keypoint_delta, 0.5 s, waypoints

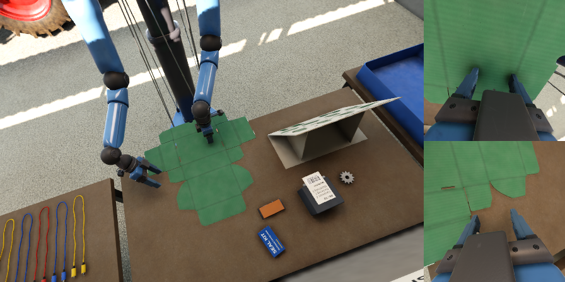R -341 850 253, 57 80 -20, 20 -37 -91, 70. L -120 901 489, 1 100 0, -32 0 95, 70. Base. Camera 1717, -10 89 45, 99 11 0

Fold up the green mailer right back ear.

R493503495523485508519485507 L502508499499499501499499501 B500500500
